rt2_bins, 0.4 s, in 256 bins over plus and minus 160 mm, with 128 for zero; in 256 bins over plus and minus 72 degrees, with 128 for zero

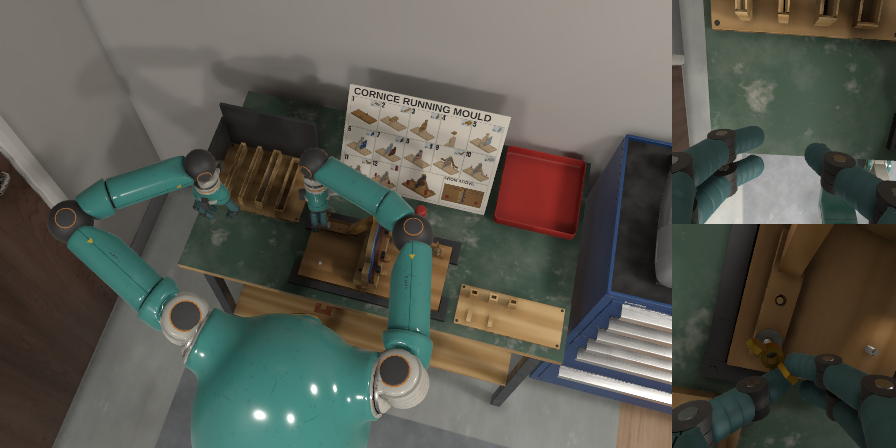R 488 73 78, -16 -5 -99, -93 -34 16, 1, tips 0 -4 141, 12 9 143, -12 18 146. L 396 303 177, 0 0 -100, 1 -100 0, 28, tips 0 23 146, 12 -22 147, -12 -22 147. Base. Camera -265 -246 1718, 41 15 -90, 28 -96 -3

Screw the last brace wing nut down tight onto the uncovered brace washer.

0 127 128 123 129 129 132 255 128 128 128 128 128 128 128 128 128 128 128 128 128 128 128 198 128 128 128 128 128 128 128 128 128 128 128 128
